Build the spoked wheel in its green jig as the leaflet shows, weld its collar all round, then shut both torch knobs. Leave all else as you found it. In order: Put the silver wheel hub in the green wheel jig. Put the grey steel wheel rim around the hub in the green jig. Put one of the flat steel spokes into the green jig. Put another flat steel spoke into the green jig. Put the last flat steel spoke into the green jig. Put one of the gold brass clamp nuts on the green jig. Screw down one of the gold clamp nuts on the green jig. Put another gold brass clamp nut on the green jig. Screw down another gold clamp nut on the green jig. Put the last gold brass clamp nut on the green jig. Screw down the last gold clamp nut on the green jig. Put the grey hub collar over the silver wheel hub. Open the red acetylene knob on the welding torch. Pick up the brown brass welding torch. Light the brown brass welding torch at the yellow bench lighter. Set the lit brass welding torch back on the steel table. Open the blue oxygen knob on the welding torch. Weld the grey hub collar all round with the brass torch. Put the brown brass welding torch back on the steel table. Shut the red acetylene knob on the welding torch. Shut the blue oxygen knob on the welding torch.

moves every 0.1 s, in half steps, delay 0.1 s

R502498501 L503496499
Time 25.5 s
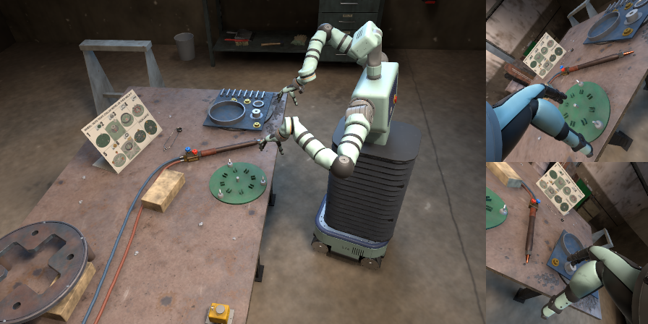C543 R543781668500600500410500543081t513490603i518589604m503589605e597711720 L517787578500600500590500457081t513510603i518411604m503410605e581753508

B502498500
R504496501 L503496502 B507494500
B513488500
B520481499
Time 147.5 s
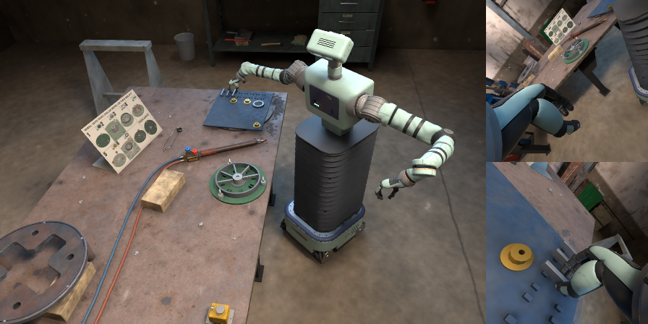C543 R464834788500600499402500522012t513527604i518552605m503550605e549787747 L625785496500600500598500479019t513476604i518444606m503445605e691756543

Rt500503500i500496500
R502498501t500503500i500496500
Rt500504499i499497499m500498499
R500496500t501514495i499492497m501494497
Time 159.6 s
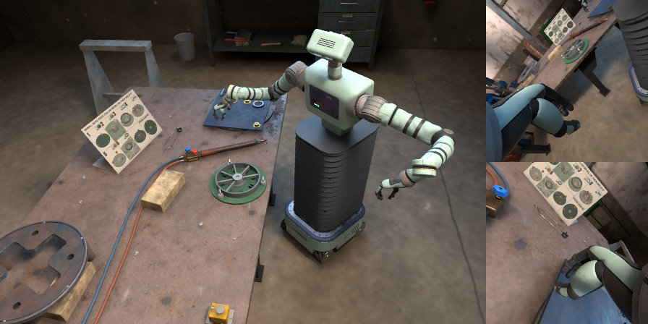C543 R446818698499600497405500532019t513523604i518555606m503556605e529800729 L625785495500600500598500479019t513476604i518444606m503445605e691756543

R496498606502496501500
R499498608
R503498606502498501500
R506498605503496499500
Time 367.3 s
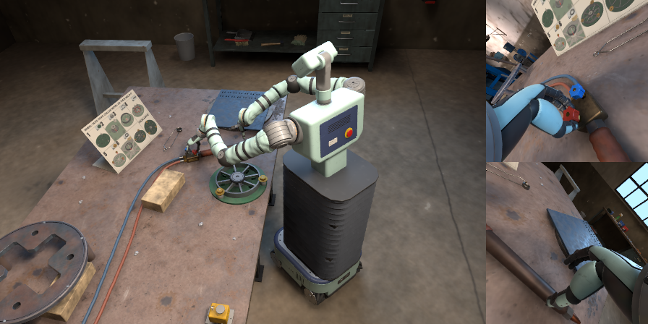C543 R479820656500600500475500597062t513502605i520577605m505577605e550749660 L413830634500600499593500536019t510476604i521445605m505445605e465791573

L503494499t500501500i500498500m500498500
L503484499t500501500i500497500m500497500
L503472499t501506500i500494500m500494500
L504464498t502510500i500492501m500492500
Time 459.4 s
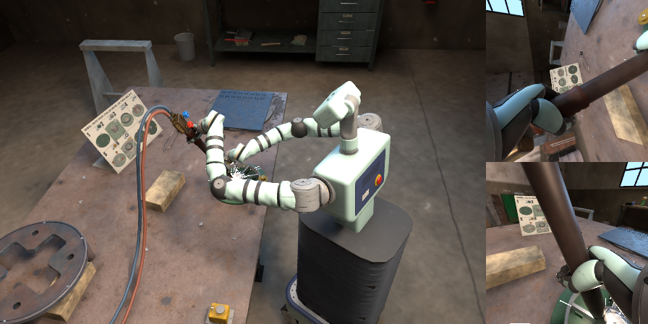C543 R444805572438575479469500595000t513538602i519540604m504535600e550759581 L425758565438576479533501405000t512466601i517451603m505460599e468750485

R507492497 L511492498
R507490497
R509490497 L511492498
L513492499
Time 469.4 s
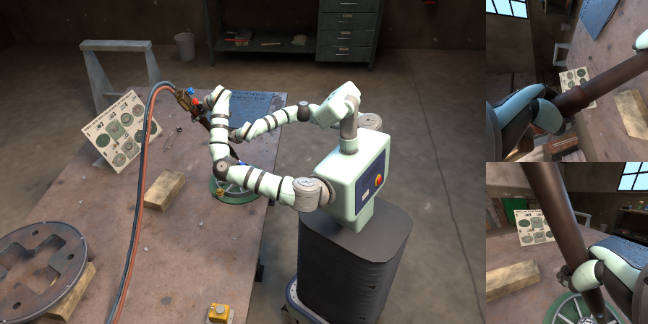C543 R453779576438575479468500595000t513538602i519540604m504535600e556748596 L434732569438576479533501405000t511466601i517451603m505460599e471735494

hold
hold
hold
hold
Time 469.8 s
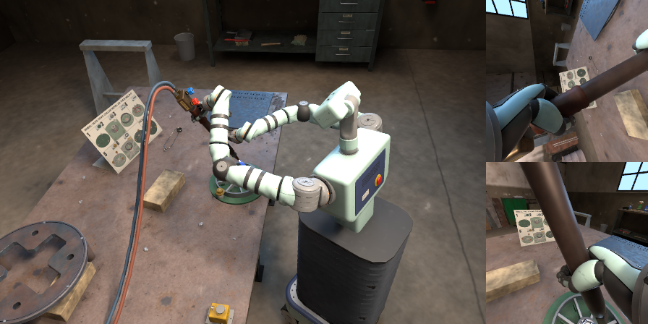C543 R454779576438575479468500595000t513538602i519540604m504535600e556747596 L434732569438576479533501405000t511466601i517451603m505460599e471735494

hold
hold
hold
hold
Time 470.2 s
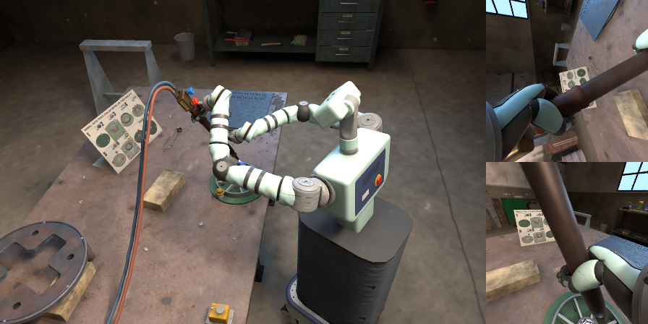C543 R453779576438575479468500595000t513538602i519540604m504535600e556748596 L434732569438576479533501405000t511466601i517451603m505460599e471735494

hold
hold
hold
hold
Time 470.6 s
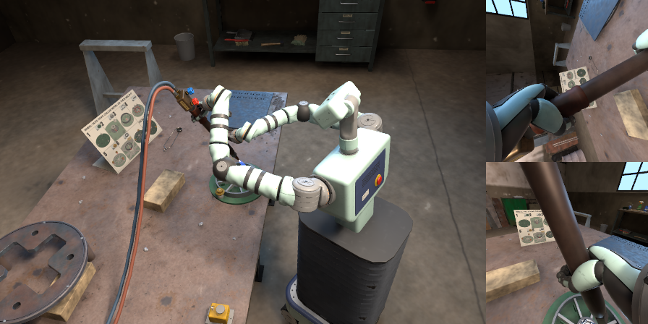C543 R454779576438575479468500595000t513538602i519540604m504535600e556747596 L434732569438576479533501405000t511466601i517451603m505460599e471735494

hold
hold
hold
hold
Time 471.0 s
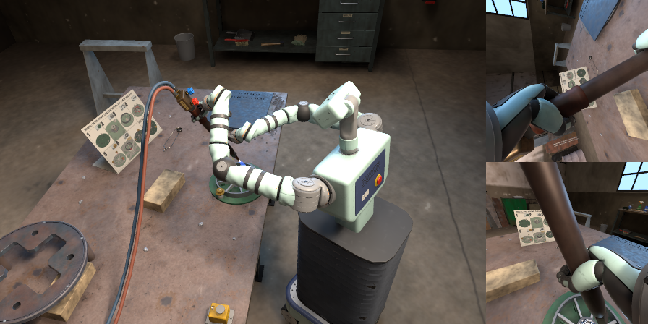C543 R453779576438575479468500595000t513538602i519540604m504535600e556747596 L434732569438576479533501405000t511466601i517451603m505460599e471735494

hold
hold
hold
hold
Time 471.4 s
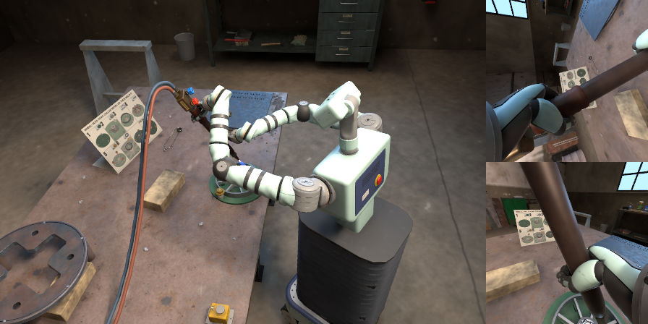C543 R453779576438575479468500595000t513538602i519540604m504535600e556748596 L434732569438576479533501405000t511466601i517451603m505460599e471735494

hold
hold
hold
hold
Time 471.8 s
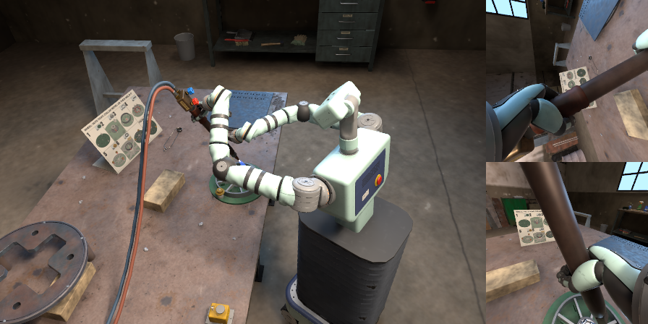C543 R453779576438575479468500595000t513538602i519540604m504535600e556748596 L434732569438576479533501405000t511466601i517451603m505460599e471735494

hold
hold
hold
hold
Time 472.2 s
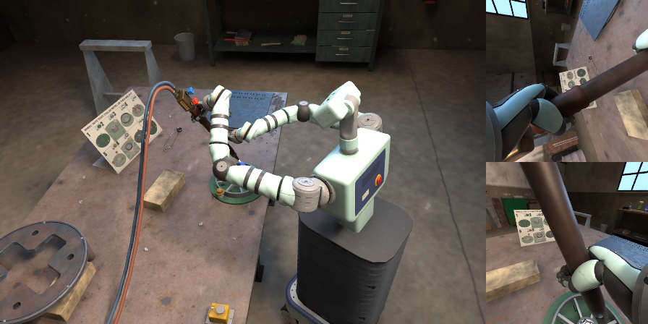C543 R453779576438575479468500595000t513538602i519540604m504535600e556748596 L434732569438576479533501405000t511466601i517451603m505460599e471735494

hold
hold
hold
hold
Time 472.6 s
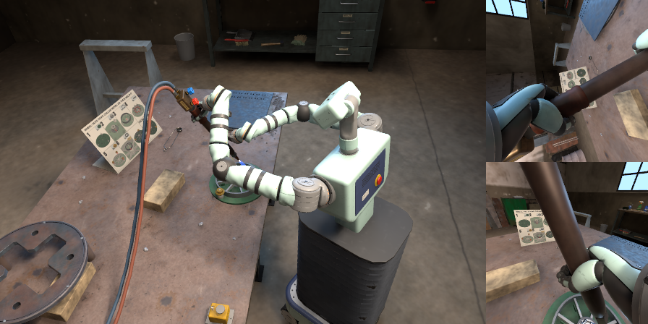C543 R453779576438575479468500595000t513538602i519540604m504535600e556748596 L434732569438576479533501405000t511466601i517451603m505460599e471735494

hold
hold
hold
hold
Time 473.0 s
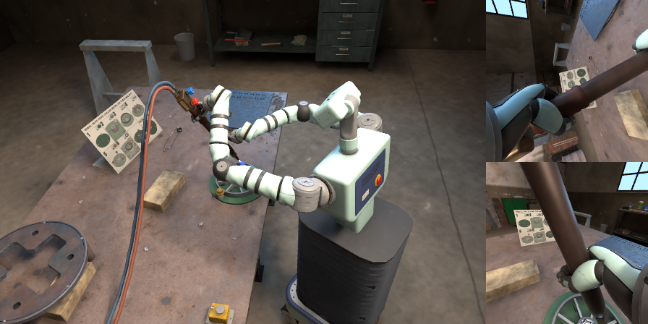C543 R453779576438575479468500595000t513538602i519540604m504535600e556748596 L434732569438576479533501405000t511466601i517451603m505460599e471735494

hold
R499504502 L504504505
R491518506 L495518511
R484528509 L488528514
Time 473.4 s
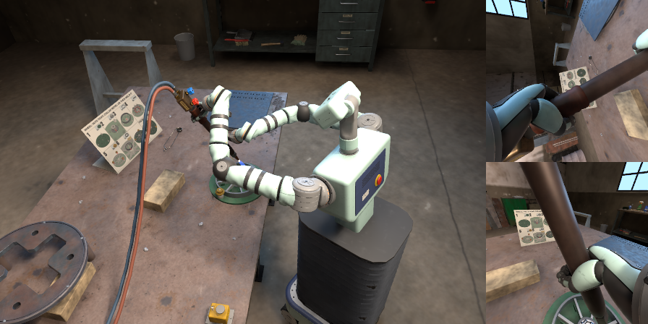C543 R453780576438575479468500595000t513538602i519540604m504535600e555749595 L433734570438576479533501405000t511466601i517451603m505460599e471737494

R480532511e485510475 L487532513
R479534510 L487532513
R480532511 L488532514
R483532510 L488534514
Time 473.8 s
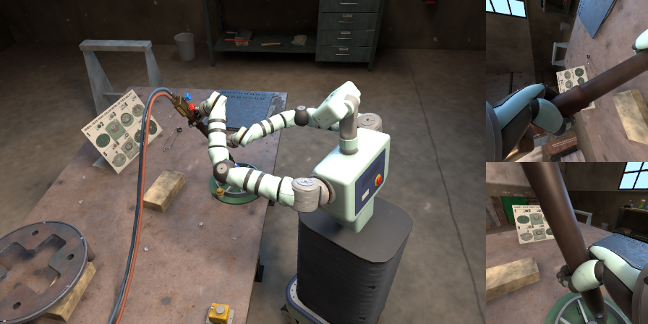C543 R447789579438576479468500595000t513538602i519540604m504535600e553752590 L428743573438576479533500406000t511466601i517451603m505460599e471741495

R486534510 L491534513
R493532510 L498532513
R503530507 L506530509
R509524504 L514524507
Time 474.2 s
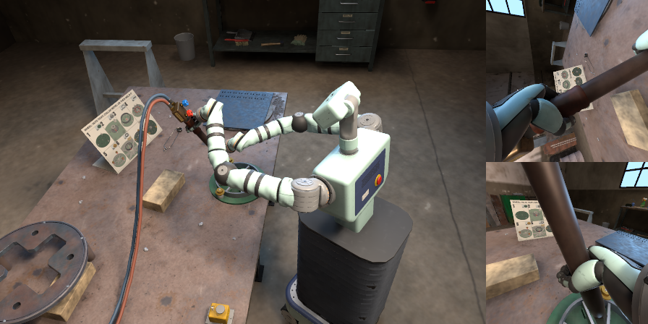C543 R443798582438575479468500595000t513538602i519540604m504535600e551757586 L424752576438576479533500406000t511466601i517451603m505459599e472745496

R513518502 L520518506
R516512501 L519512504
R514506500 L518508502
R510500500
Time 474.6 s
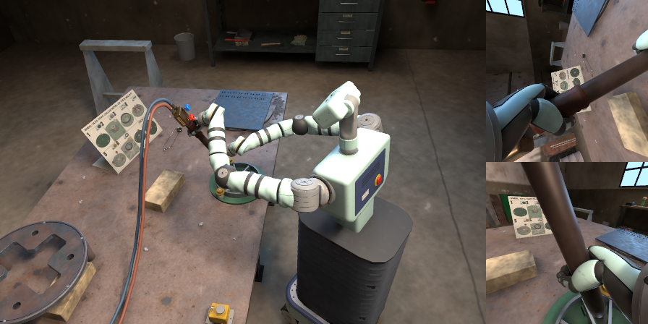C543 R445804583438575479468500595000t513538602i519540604m504535600e553760587 L426758577438576479533500405000t511466601i517452603m505459599e472748495

L512494501
hold
hold
hold
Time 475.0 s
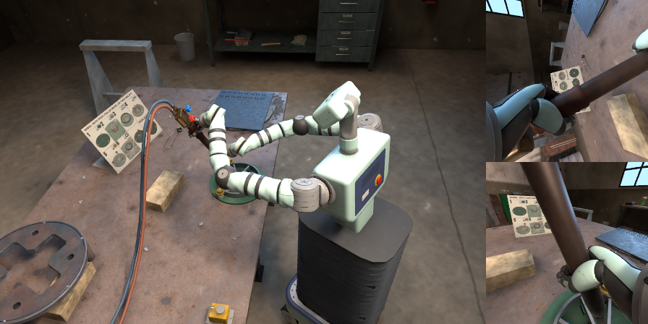C543 R445805583438575479468500595000t513538602i519540604m504535600e553760587 L426758577438576479533500405000t511466601i517452603m505459599e472748495

hold
R505492496
hold
hold
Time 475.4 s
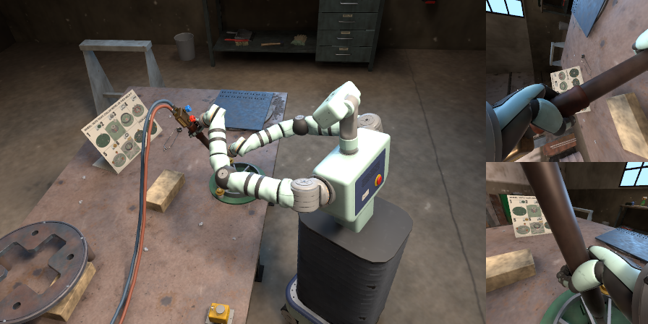C543 R445805583438575479468500595000t513538602i519540604m504535600e553760587 L426758577438576479533500405000t511466601i517452603m505459599e472748495

hold
hold
hold
hold
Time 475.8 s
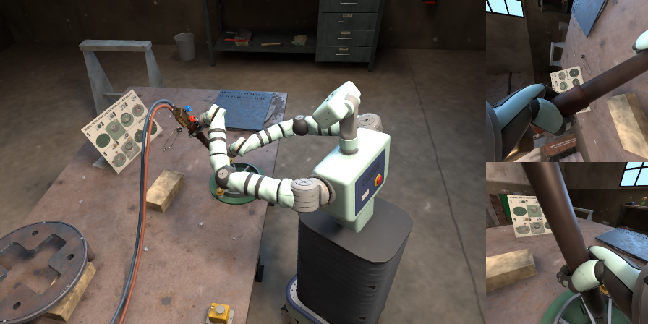C543 R445805583438575479468500595000t513538602i519540604m504535600e553760587 L426758577438576479533500405000t511466601i517452603m505459599e472748495

hold
hold
hold
hold
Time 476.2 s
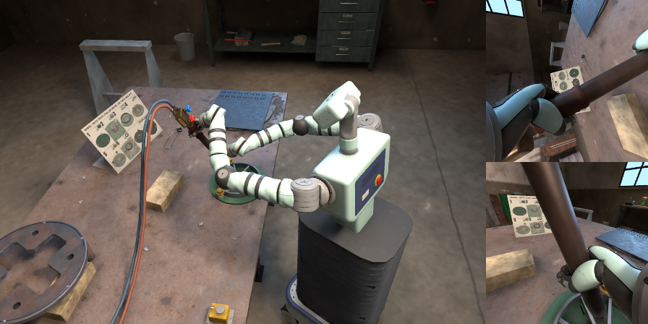C543 R445805583438575479468500595000t513538602i519540604m504535600e553760587 L426758577438576479533500405000t511466601i517452603m505459599e472748495

hold
hold
hold
hold
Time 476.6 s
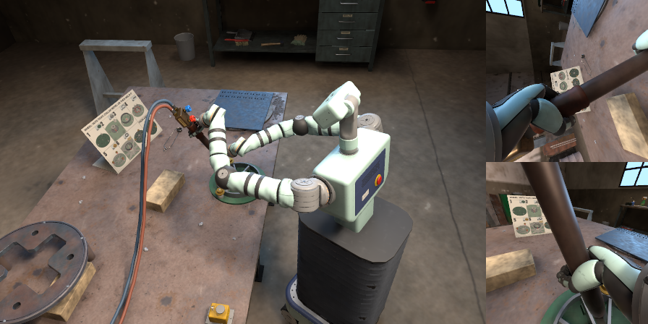C543 R445805583438575479468500595000t513538602i519540604m504535600e553760587 L426758577438576479533500405000t511466601i517452603m505459599e472748495

hold
hold
hold
hold
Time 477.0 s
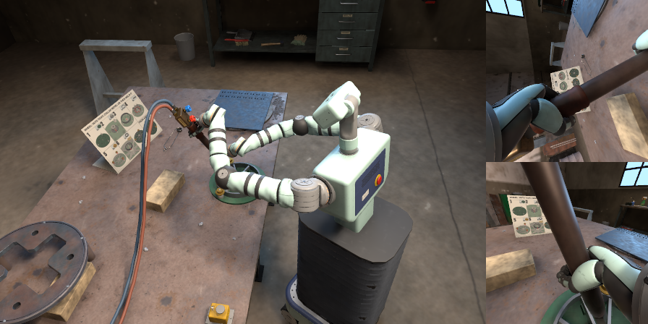C543 R445805583438575479468500595000t513538602i519540604m504535600e553760587 L426758577438576479533500405000t511466601i517452603m505459599e472748495

hold
L510492500
hold
R505492496 L508492498
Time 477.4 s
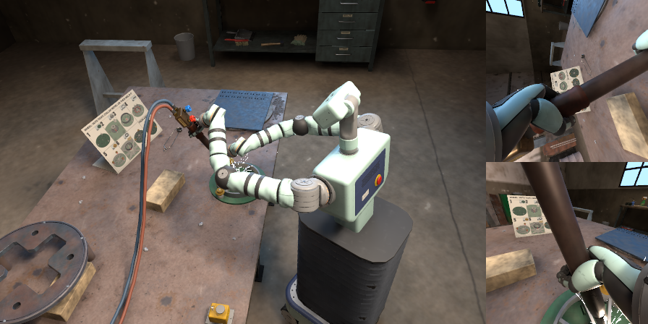C543 R445805583438575479468500595000t513538602i519540604m504535600e553760587 L426758577438576479533500405000t511466601i517452603m505459599e472748495

hold
R503490495
L507490500
hold
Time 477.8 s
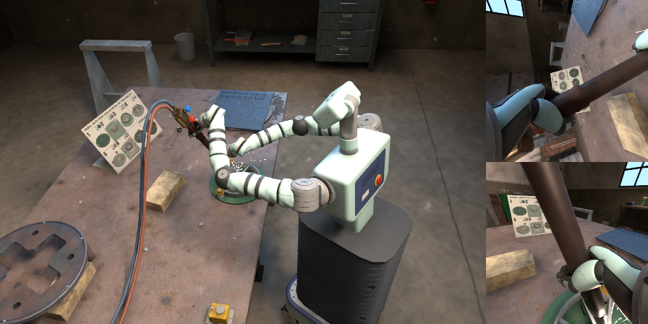C543 R445805583438575479468500595000t513538602i519540604m504535600e552760586 L426758576438576479533500405000t511466601i517452603m505459599e472748495

L510492500
R505492496 L510492500
R503492495 L508492498
hold
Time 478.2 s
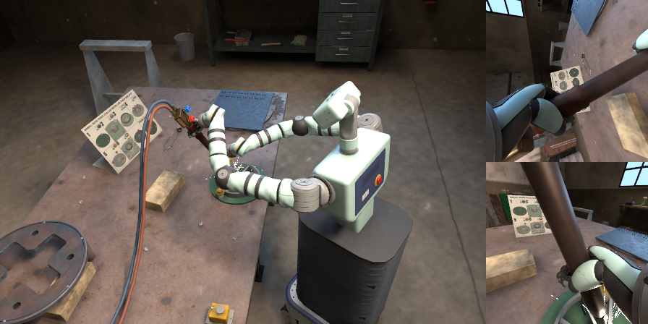C543 R445805582438575479468500595000t513538602i519540604m504535600e552760585 L425758576438576479533500405000t511466601i517452603m505459599e472748495

R504490498
R504490498 L510490500
R505490496
L508492498
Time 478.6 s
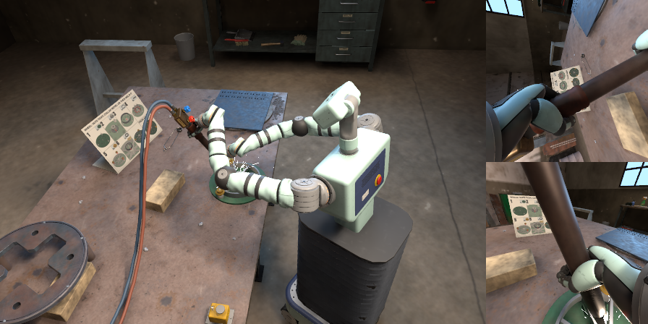C543 R444805582438575479468500595000t513538602i519540604m504535600e552760585 L425758576438576479533500405000t511466601i517452603m505459599e472748495

R503490495
hold
R506486495 L510486500
R508466496e494480498 L510466500
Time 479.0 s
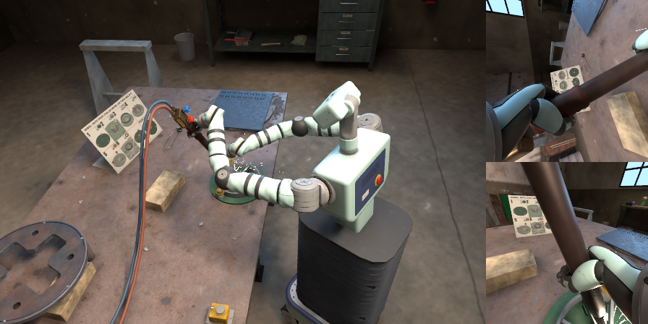C543 R444804582438575479468500595000t513538602i519540604m504535600e552760585 L425758576438576479533500405000t511466601i517452603m505459599e472748495

R508442496e495468504 L513442499
R514426493e499464512 L521426495
R522422486 L527420492
R528426483 L533426486
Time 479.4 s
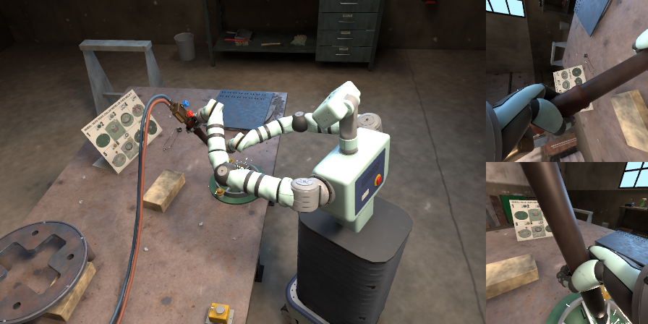C543 R446791581437575479468500595000t513538602i519540604m504535600e553753589 L426745575438576479532501405000t511466601i517452603m505459599e472741496

R532434481 L538434483
R531448480 L537446484
R528458480 L533458486
R526466484 L531466487e501484496
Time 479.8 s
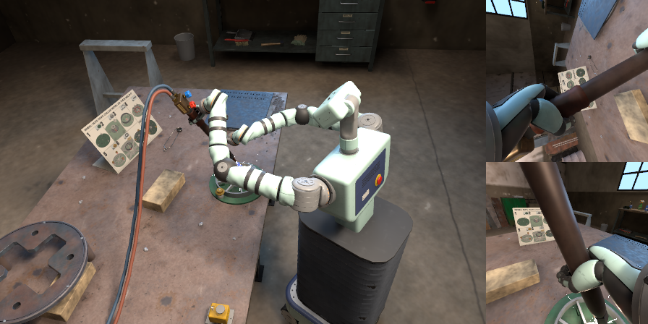C543 R451782578437575479469500595000t513538602i519540604m504535600e555749594 L432736571438576479532501405000t511466601i517452603m505459599e472737495

R521472487 L528472490e501486498
R513482492 L521480495e503494502
Le504496505
R505492496
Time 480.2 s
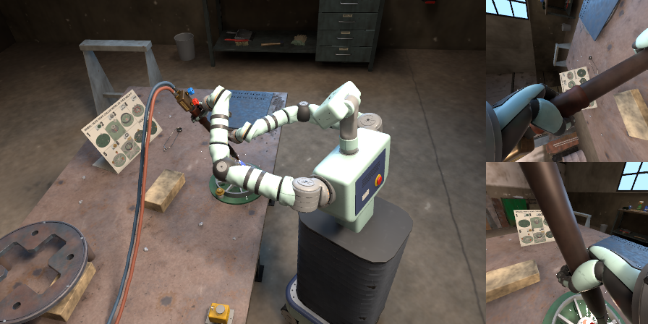C543 R454779576437575479468500595000t513538602i519540604m504535600e556748596 L434732569438576479532501405000t511466601i517452603m505459599e471736494

hold
hold
hold
L513490502
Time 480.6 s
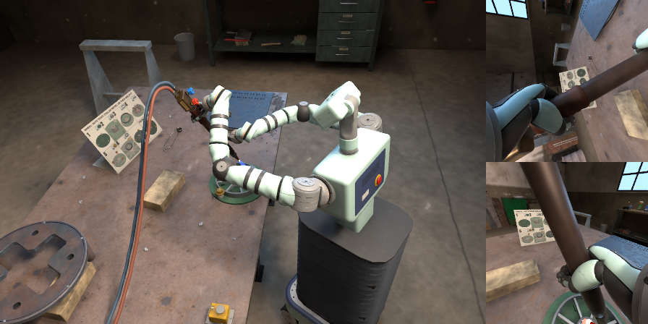C543 R454779576438575479468500595000t513538602i519540604m504535600e556748596 L434732569438576479533501405000t511466601i517452603m505459599e471735494

hold
hold
hold
hold
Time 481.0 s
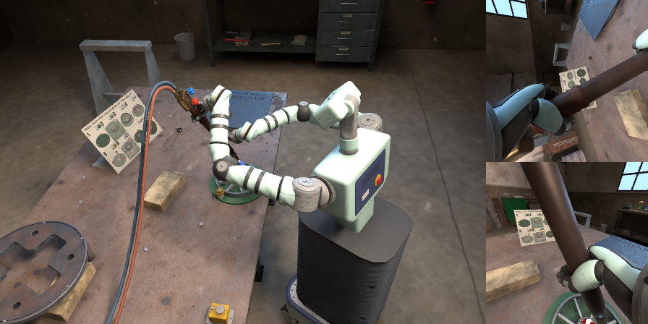C543 R454779576438575479468500595000t513538602i519540604m504535600e556748596 L434732569438576479533501405000t511466601i517452603m505459599e471735494

hold
hold
hold
hold
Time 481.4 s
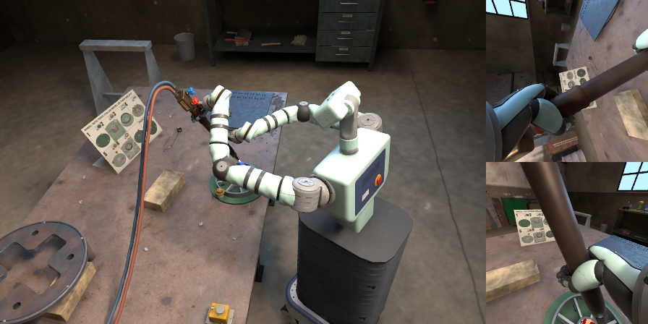C543 R454779576438575479468500595000t513538602i519540604m504535600e556748596 L434732569438576479533501405000t511466601i517452603m505459599e471735494

hold
hold
hold
hold
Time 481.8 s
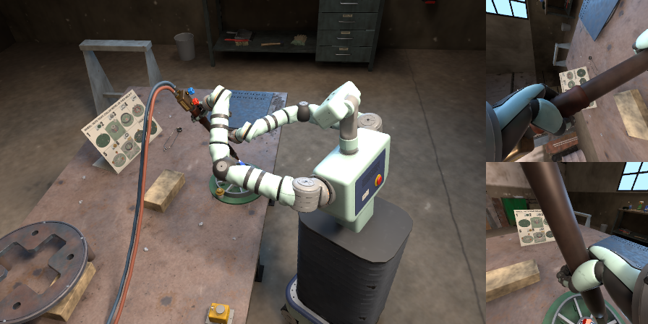C543 R454779576438575479468500595000t513538602i519540604m504535600e556748596 L434732569438576479533501405000t511466601i517452603m505459599e471735494

hold
hold
hold
hold
